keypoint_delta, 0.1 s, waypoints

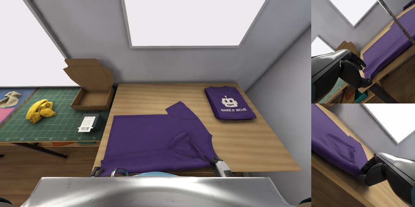R 308 651 78, 0 95 30, -2 -30 95, 0, tips 16 43 122, 20 58 125, 4 57 125. L -274 640 27, 0 90 43, 1 43 -90, 41, tips 15 -19 124, 21 -75 125, 4 -75 125. Base. Head 0 52. Camera 689, 0 79 62, 100 0 0

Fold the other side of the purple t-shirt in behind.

R500500500500500500500500500t504531482i500475488m500488493 L500500500501499505501503497t500500500i500500500m500500500 B500499500 E501501
